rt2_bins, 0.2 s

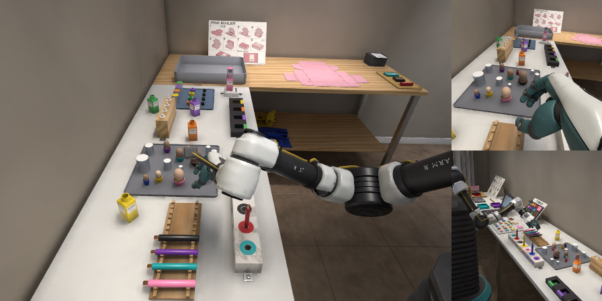R 531 -445 142, 52 -26 -81, -20 -96 18, 26, tips 15 26 125, 24 67 125, 7 67 126, -10 40 66, -21 39 60. Base. Camera 479 109 620, -3 -82 -57, -100 1 3

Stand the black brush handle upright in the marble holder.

0 141 146 121 139 153 133 184 128 128 128 128 128 128 128 128 128 128 128 128 128 128 128 128 128 128
